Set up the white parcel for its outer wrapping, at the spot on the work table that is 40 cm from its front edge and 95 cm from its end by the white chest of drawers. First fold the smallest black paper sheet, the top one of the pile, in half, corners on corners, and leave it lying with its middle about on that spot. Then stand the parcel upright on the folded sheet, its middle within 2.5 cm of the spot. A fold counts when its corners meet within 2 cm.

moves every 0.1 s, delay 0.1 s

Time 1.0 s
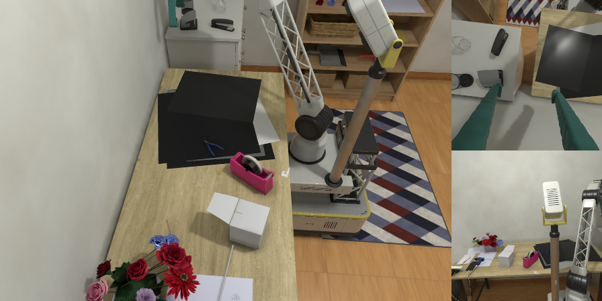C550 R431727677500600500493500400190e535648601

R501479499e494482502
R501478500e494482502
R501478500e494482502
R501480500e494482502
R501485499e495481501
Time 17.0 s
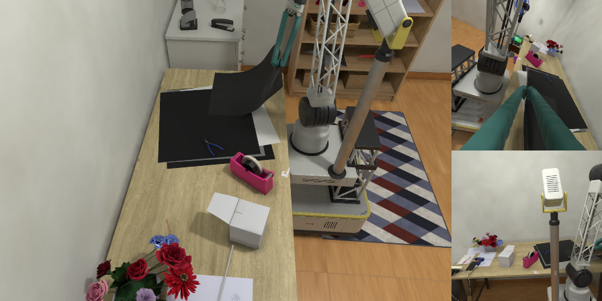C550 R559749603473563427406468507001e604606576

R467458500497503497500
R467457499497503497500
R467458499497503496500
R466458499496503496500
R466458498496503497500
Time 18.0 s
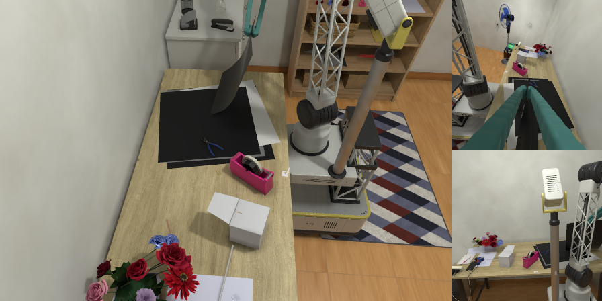C550 R522705598482566427402488513001e600605564

R458472481496506500500
R458473479497506500500
R457473478497506500500
R458473479497507501500
R464478483497506501500
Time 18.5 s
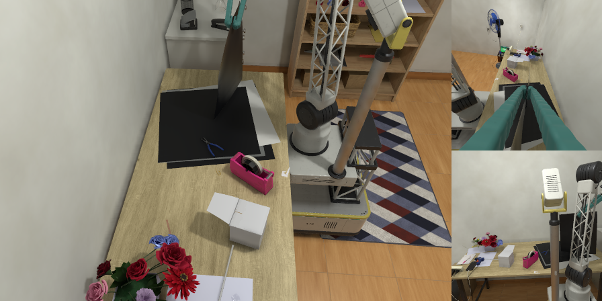C550 R500690588480566427402493520001e598605561

R474484487497505501500
R485492493
R495497498
hold
hold
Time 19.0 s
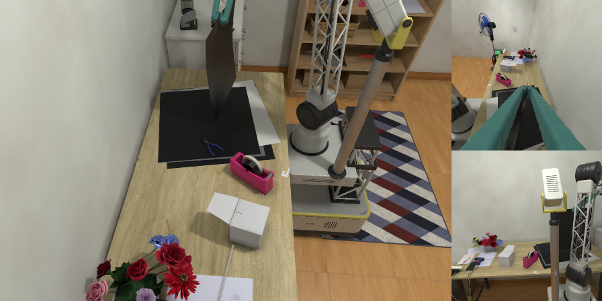C550 R490684583477565427403494525001e598605560

R501501500500501501500
hold
hold
hold
hold
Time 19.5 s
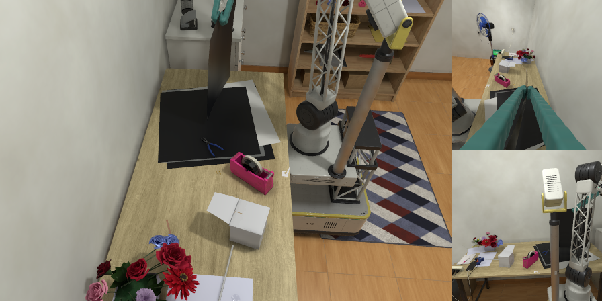C550 R490684583476564427404493526001e598605560

hold
hold
hold
hold
R501500500
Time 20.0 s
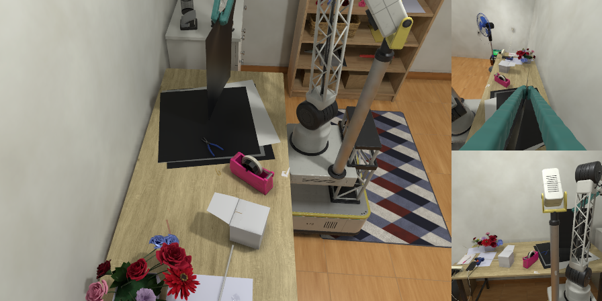C550 R490684583476564427404493526001e598605560

hold
hold
hold
hold
hold
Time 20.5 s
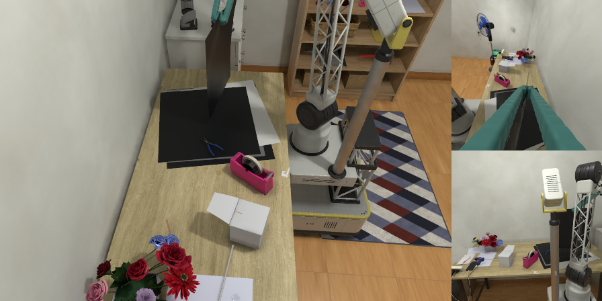C550 R490684583476564427404493526001e598605560

hold
hold
hold
hold
hold
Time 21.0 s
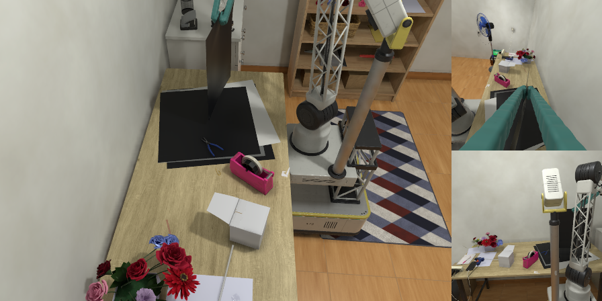C550 R490684583476564427404493526001e598605560

hold
hold
hold
hold
hold
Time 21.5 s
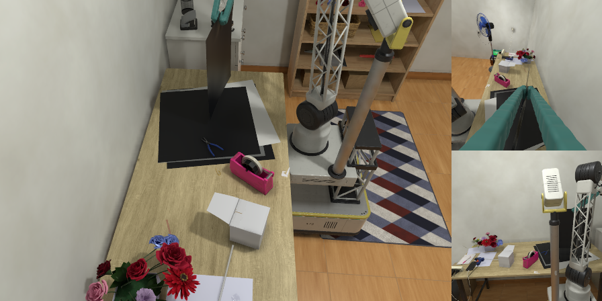C550 R490684583476564427404493526001e598605560

hold
hold
hold
hold
hold
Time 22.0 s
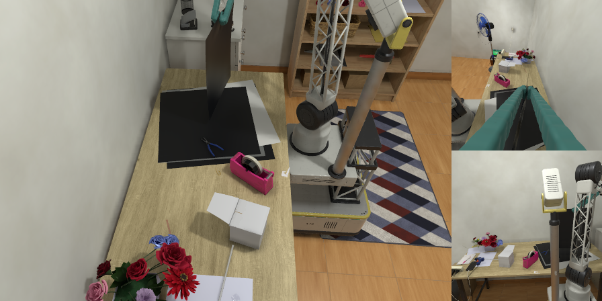C550 R490684583476564427404493526001e598605560

hold
hold
hold
hold
hold
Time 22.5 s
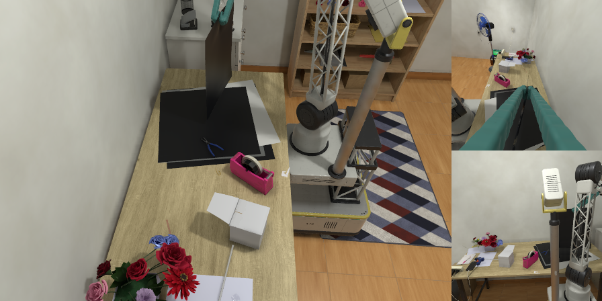C550 R490684583476564427404493526001e598605560

hold
hold
hold
hold
hold
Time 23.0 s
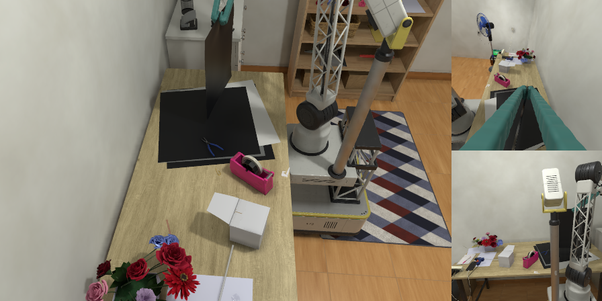C550 R490684583476564427404493526001e598605560

hold
hold
hold
hold
hold
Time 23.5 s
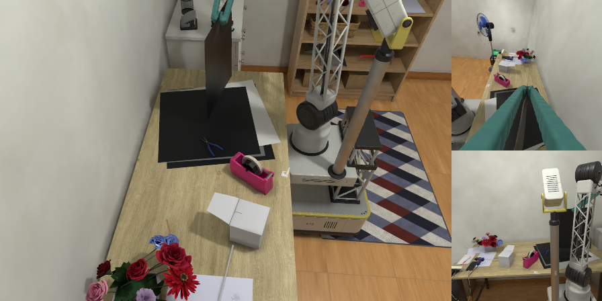C550 R490684583476564427404493526001e598605560

hold
hold
hold
hold
hold
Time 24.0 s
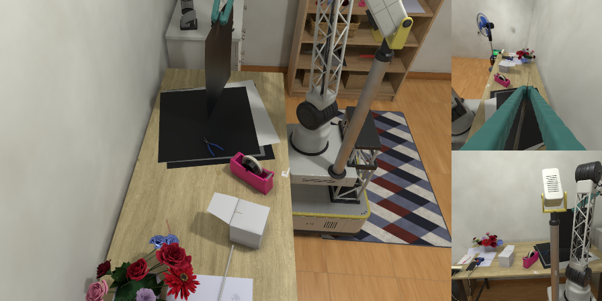C550 R490684583476564427404493526001e598605560

hold
hold
hold
hold
hold
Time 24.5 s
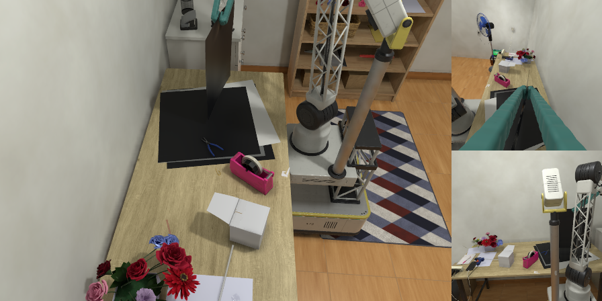C550 R490684583476564427404493526001e598605560

hold
hold
hold
hold
hold
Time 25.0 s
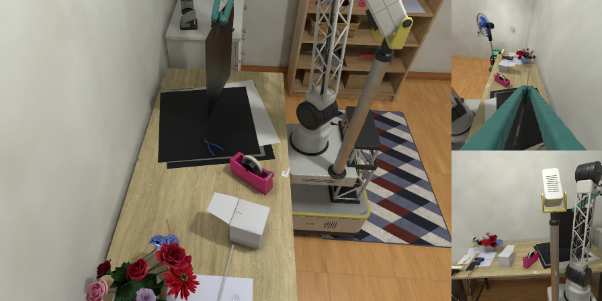C550 R490684583476564427404493526001e598605560

hold
hold
hold
hold
hold
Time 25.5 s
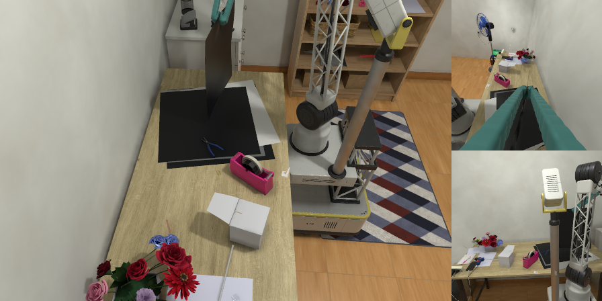C550 R490684583476564427404493526001e598605560

hold
hold
hold
hold
hold
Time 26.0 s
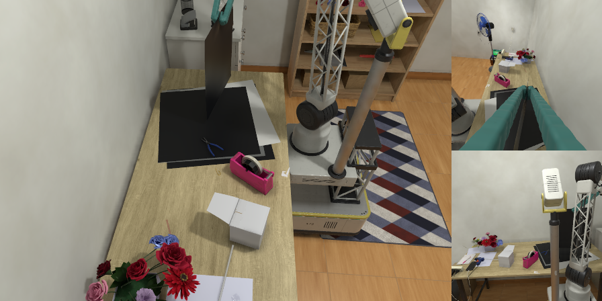C550 R490684583476564427404493526001e598605560

hold
hold
hold
hold
hold
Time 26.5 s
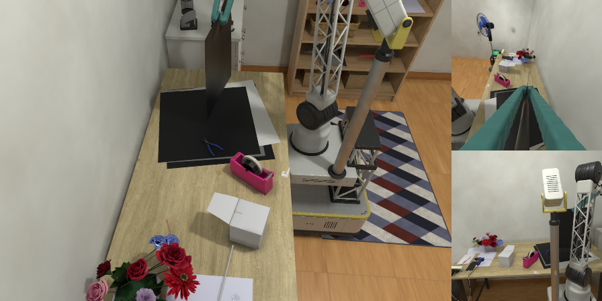C550 R490684583476564427404493526001e598605560

hold
hold
hold
hold
hold
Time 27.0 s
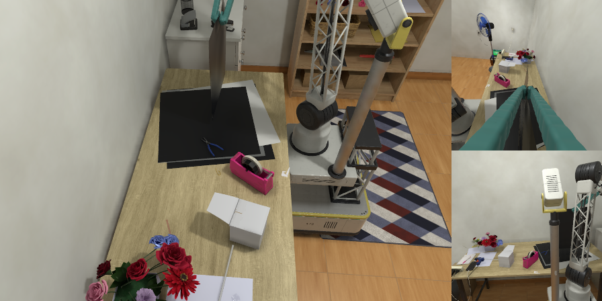C550 R490684583476564427404493526001e598605560

hold
hold
hold
hold
hold
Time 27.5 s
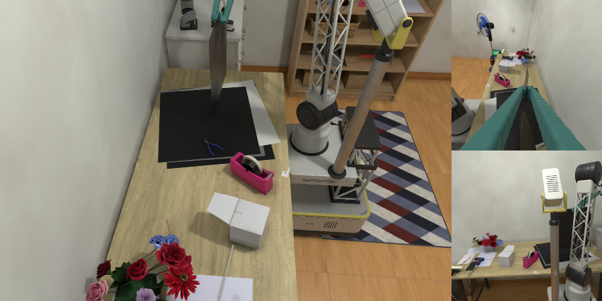C550 R490684583476564427404493526001e598605560

hold
hold
hold
hold
hold
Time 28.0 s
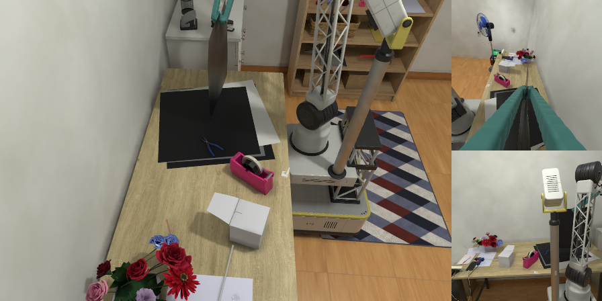C550 R490684583476564427404493526001e598605560

hold
hold
hold
hold
hold
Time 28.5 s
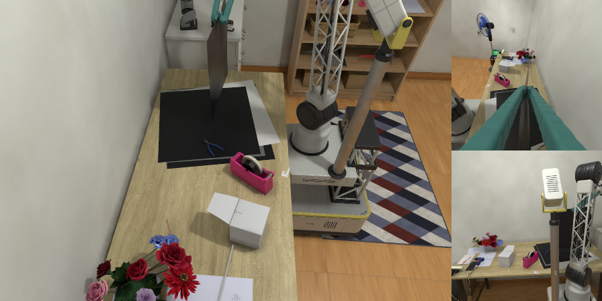C550 R490684583476564427404493526001e598605560

hold
hold
hold
hold
hold
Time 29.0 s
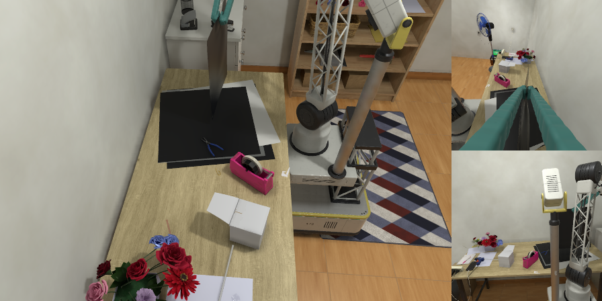C550 R490684583476564427404493526001e598605560

hold
hold
hold
hold
hold
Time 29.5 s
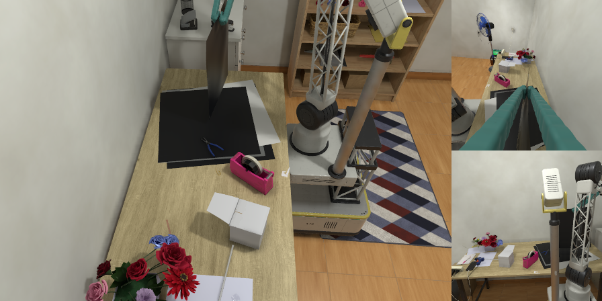C550 R490684583476564427404493526001e598605560

hold
hold
hold
hold
hold
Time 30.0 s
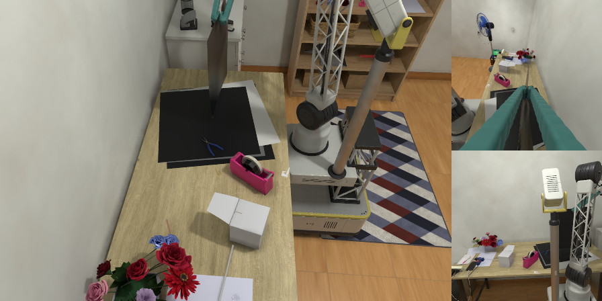C550 R490684583476564427404493526001e598605560

hold
hold
hold
hold
hold
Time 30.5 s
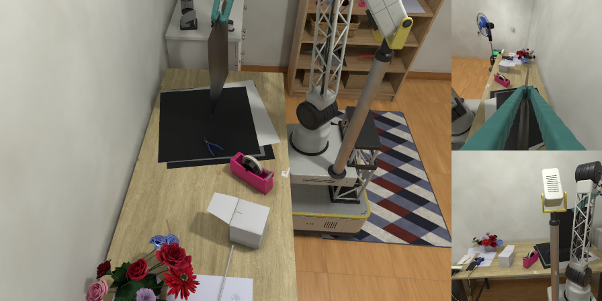C550 R490684583476564427404493526001e598605560

hold
hold
hold
hold
hold
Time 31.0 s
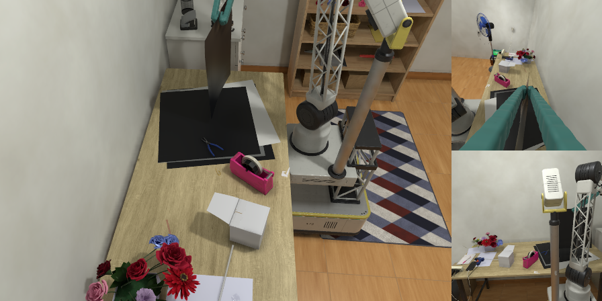C550 R490684583476564427404493526001e598605560

hold
hold
hold
hold
hold
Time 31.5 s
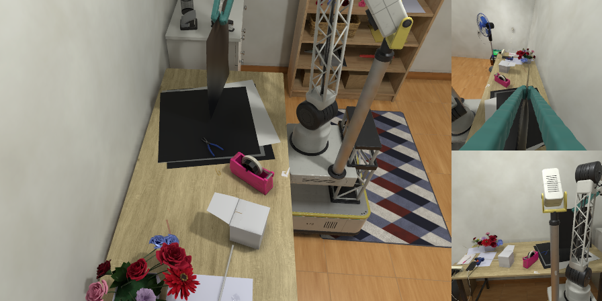C550 R490684583476564427404493526001e598605560

hold
hold
hold
hold
hold
